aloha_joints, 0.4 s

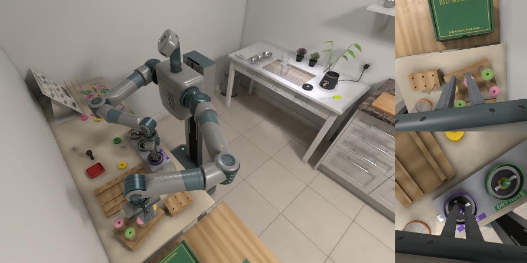R joints 84 -9 -90 110 -96 93 -21, 359 173 51, 0 0 -100, -66 -75 0, 18. L joints 97 68 -85 91 -87 101 -66, 581 523 176, 0 -1 -100, 100 0 0, 27. Torso joints 678. Base. Camera 632 909 1048, -44 -53 -72, -78 63 0
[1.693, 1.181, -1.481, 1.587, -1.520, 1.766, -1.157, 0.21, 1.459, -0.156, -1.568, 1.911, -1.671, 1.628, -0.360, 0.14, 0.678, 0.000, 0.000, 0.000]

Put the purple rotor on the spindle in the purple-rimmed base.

[1.693, 1.181, -1.481, 1.587, -1.520, 1.766, -1.158, 0.21, 1.459, -0.158, -1.568, 1.909, -1.670, 1.628, -0.360, 0.26, 0.678, 0.000, 0.000, 0.000]
